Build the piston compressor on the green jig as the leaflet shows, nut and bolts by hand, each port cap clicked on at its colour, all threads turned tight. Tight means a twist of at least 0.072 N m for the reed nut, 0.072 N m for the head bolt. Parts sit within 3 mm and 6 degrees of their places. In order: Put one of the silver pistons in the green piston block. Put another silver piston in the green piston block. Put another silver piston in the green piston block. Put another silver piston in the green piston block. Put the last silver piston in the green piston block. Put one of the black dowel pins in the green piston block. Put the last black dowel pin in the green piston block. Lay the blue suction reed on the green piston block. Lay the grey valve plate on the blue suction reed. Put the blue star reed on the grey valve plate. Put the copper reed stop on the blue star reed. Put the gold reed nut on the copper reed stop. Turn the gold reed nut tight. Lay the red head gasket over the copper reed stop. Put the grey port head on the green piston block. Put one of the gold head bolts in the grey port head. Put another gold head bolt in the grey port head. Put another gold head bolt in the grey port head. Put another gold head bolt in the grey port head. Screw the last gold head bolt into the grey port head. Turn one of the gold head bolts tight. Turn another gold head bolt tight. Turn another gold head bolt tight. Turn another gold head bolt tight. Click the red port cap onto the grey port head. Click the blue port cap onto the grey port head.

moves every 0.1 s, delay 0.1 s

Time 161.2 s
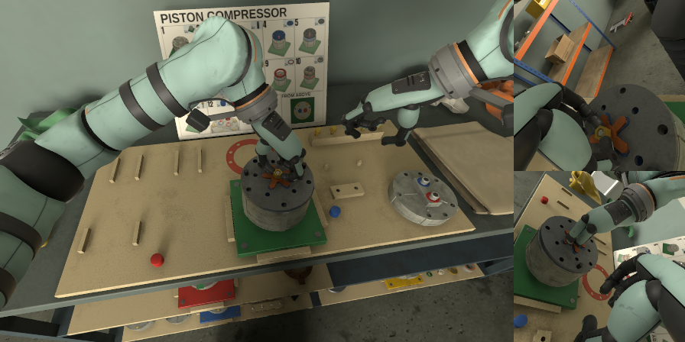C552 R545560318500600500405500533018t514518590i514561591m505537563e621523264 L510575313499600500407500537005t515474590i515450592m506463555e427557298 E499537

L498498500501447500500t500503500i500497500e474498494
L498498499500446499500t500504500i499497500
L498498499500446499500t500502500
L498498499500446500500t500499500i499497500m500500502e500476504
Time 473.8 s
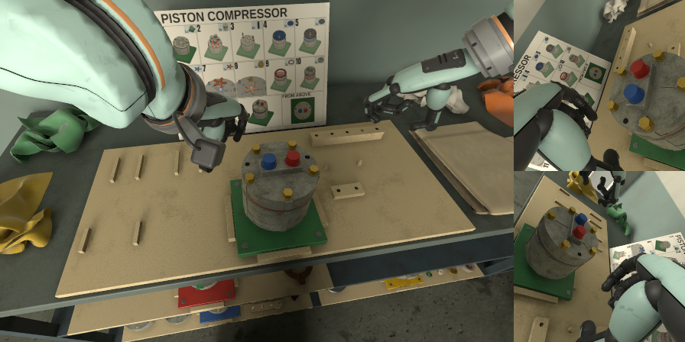C552 R552554320500600500406500533025t513513590i513565591m505537562e622516259 L485557309500600501441501420025t513487591i513435592m505463562e402493270 E499537

L452492491499529501500
L456493492499527501500
L465495494499522500500
L475496496499515500500
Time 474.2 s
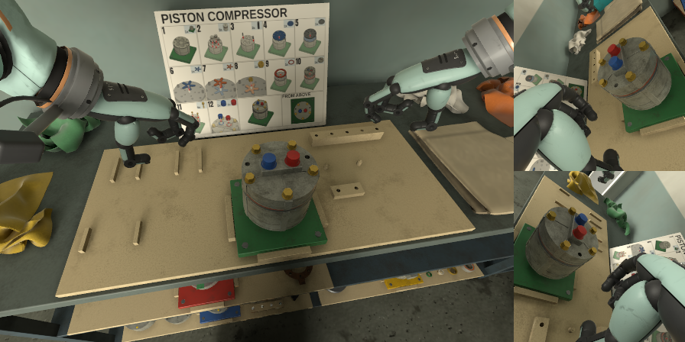C551 R552554320500600500406500533025t513513590i513565591m505537562e622516259 L468554307500600501416501446025t513487591i513435592m505463562e385504260 E499537

L488497497499508501500
hold
hold
hold
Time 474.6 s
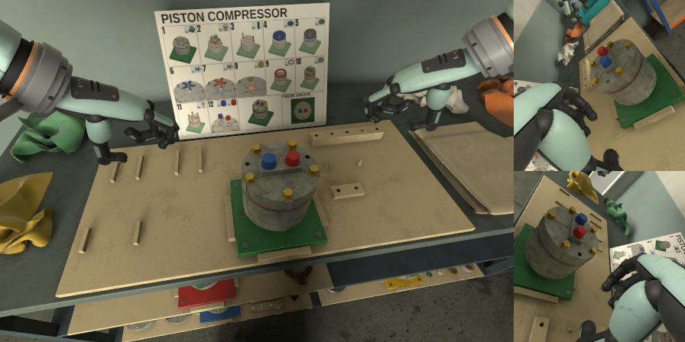C551 R552554320500600500406500533025t513513590i513565591m505537562e622516259 L463554306500600500411500455025t513487591i513435592m505463562e381507256 E499537

hold
hold
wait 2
L511500504500499500500t500496500i500504500
L523502510500497500500t501495500i501505500e518490522
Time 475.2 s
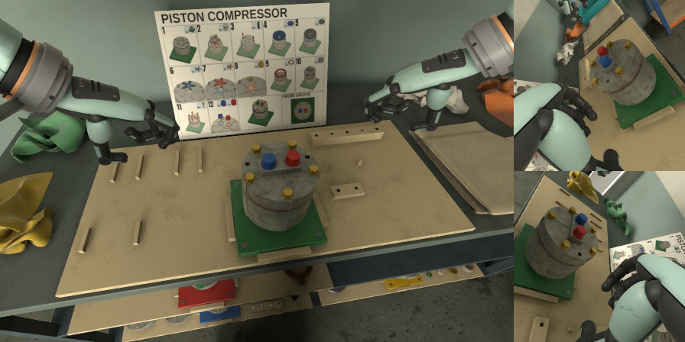C551 R552554320500600500406500533025t513513590i513565591m505537562e622516259 L463554306500600500411500455025t513487591i513435592m505463562e381507256 E499537

L533504515500495500500i501505500e526487529
L540505518500495499500t500497500i500505500e533488534
L543506519501495499500i501505500
L543509519501494500500
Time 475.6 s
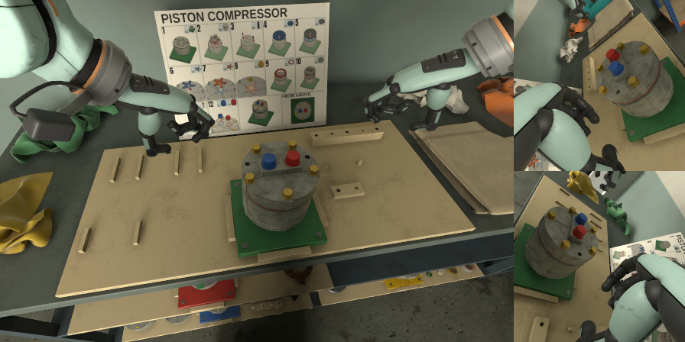C551 R552554320500600500406500533025t513513590i513565591m505537562e622516259 L477556312500600499414499450018t514482591i514440592m505463562e392502268 E499537

L541512517501494500500t500497500i500502500
L537514516501494499500t501497500
L529514513501495499500t501499500i500501500
L520511509502497499500t501498499i501504499
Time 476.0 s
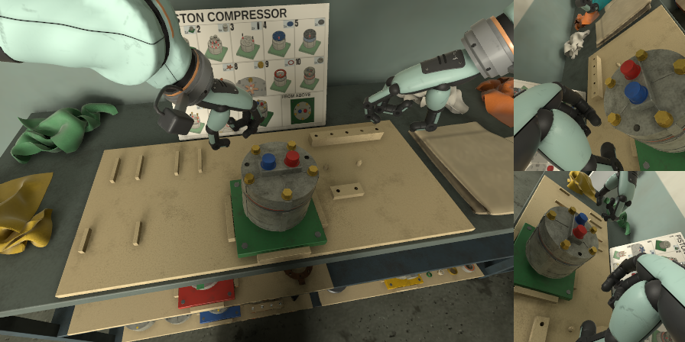C551 R552554320500600500406500533025t513513590i513565591m505537562e622516259 L495562321499600499418499442013t514479591i514444592m505463562e409500281 E499537

L511505504t500499500i500500499
Li500499500
Lt500499500
hold
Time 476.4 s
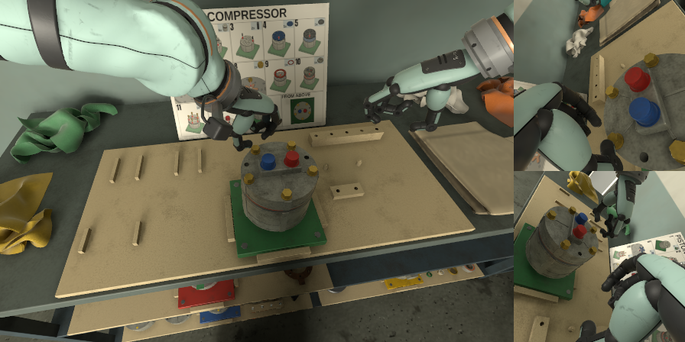C551 R552554320500600500406500533025t513513590i513565591m505537562e622516259 L501565323500600500420500440011t515478591i515445591m505463562e415500284 E499537

L499499499
L499503499
L498507499
L498509499e502502502
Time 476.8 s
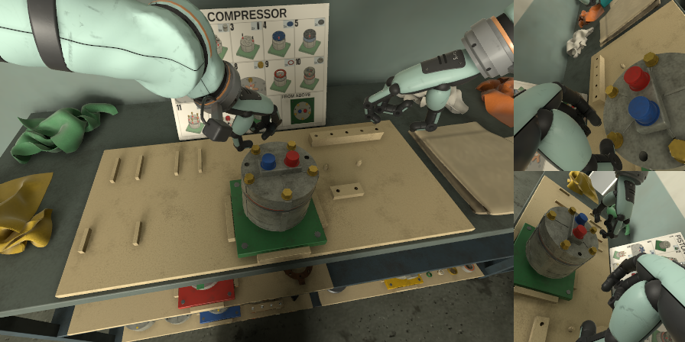C551 R552554320500600500406500533025t513513590i513565591m505537562e622516259 L500566323500600500420500440010t515477590i515444592m505463562e415501285 E499537

L498508498
L499504498
hold
hold
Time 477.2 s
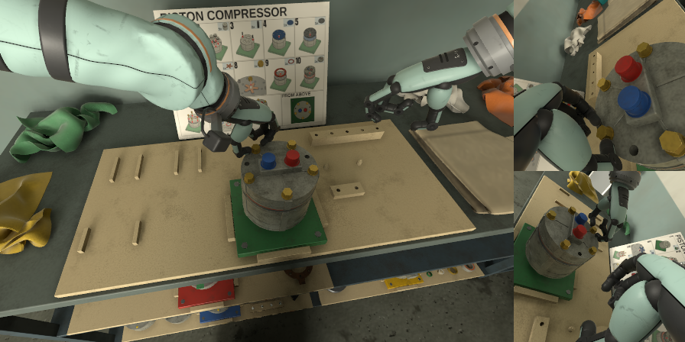C552 R552554319500600500406500533025t513513590i513565591m505537562e622516259 L500569323500600500420500440010t515477590i515444592m505463562e416501285 E499537

Lt500497500i500503500
Lt500495500i500505500
hold
Li501505500
Lt500503500i501505500
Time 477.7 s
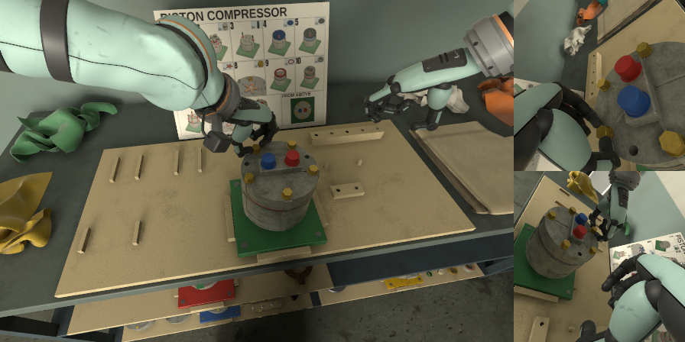C552 R552554319500600500406500533025t513513590i513565591m505537562e622516259 L500569323500600500420500440005t515473591i515449592m505463562e416501285 E499537

Li501505500
Lt500498498i500503498
Lt501489495i502509494m500500498
Lt502483491i503514489m500500497
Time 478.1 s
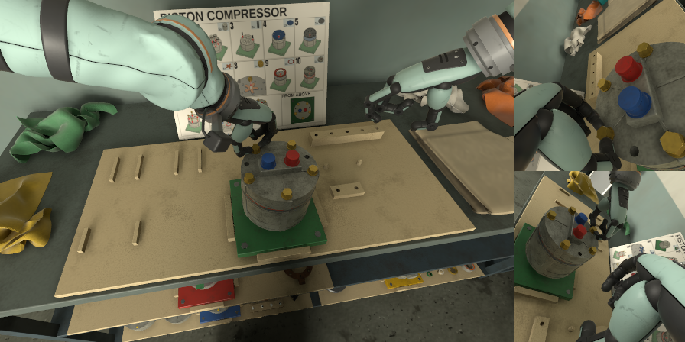C552 R552554319500600499406500533025t513513590i513565591m505537562e622516259 L500569323500600500420500440005t514475590i516452592m505463562e416501285 E499537

Lt502483491i503515489
Lt502482490i503517488m500500497
hold
L499499499500501500500i504518488m500500497
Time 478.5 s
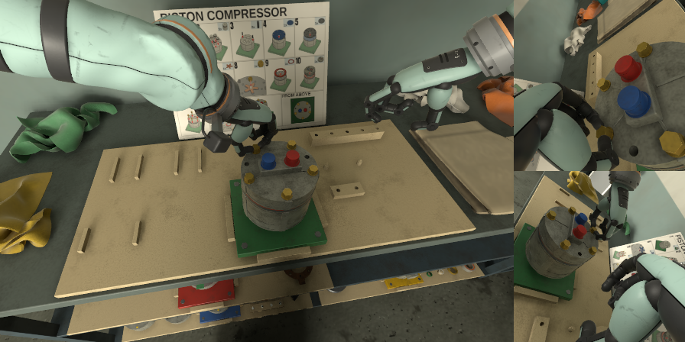C552 R552554319500600500406500533025t513513590i513565591m505537562e622516259 L500569323500600500420500440003t514473590i516451592m505463559e416501285 E499537

L499499499500508500500
L499499499500516500500
L500499499499519500500i504518487m500500498
L500499498500519499500
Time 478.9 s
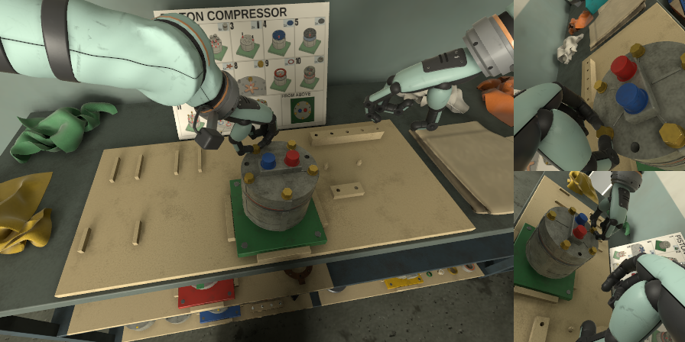C552 R552554319500600500406500533025t513513590i513565591m505537562e622516259 L500569323500600500413500451003t515473590i515451592m505463556e414504286 E499537

L500499498500518499500
L500499497500517500500m500499498
L501499497500516500500
L501500496500514500500
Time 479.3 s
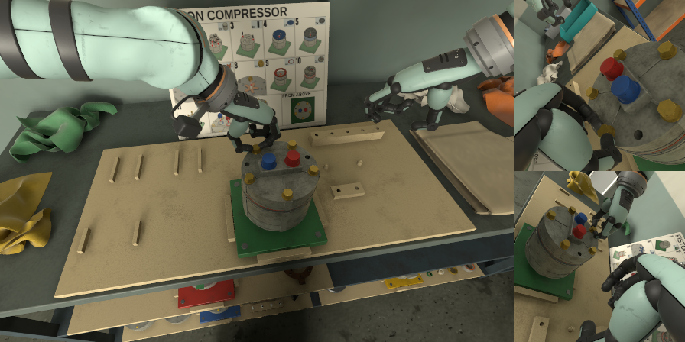C552 R552554319500600499406500533025t513513590i513565591m505537562e622516258 L500569323500600500403500476003t518473590i515451592m505463554e412513289 E499537

L500500496500509500500
Lt498486492i503514490
Lt499495498i501505497
Lt500501500i500499500
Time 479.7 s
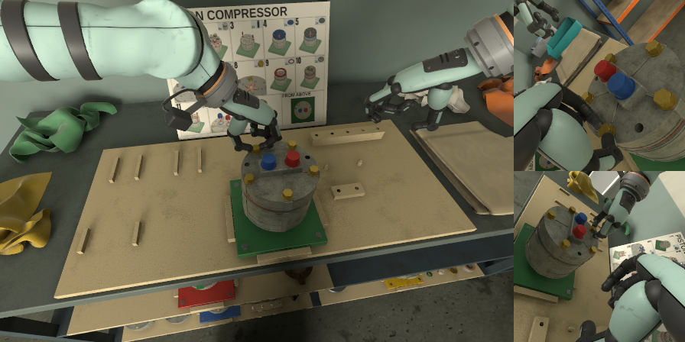C552 R552554319500600499406500533025t513513590i513565591m505537562e622516258 L500569323501600500401501489004t519473591i515451592m505462553e412517290 E499537

Lt500502500i500499500
L500499497t500502500i500498500
Lt500503500i500498500
Lt500503500i499497500
